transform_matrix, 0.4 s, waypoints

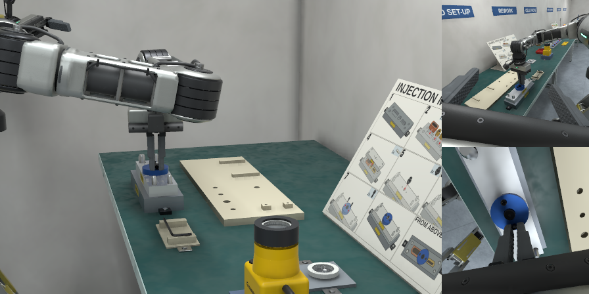R 369 -68 77, 0 0 -100, 92 -39 0, 7. L 253 288 318, 34 -94 -7, -89 -29 -35, 110. Base. Camera -229 -1406 471, 48 85 -24, 87 -49 0
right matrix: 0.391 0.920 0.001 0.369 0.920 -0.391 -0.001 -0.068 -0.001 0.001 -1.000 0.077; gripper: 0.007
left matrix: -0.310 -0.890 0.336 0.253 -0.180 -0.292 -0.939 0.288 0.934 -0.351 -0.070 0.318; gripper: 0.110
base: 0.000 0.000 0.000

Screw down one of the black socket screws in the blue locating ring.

right matrix: 0.809 0.588 -0.001 0.367 0.588 -0.809 -0.002 -0.065 -0.002 0.001 -1.000 0.077; gripper: 0.022
left matrix: -0.310 -0.890 0.336 0.253 -0.180 -0.292 -0.939 0.289 0.934 -0.351 -0.070 0.318
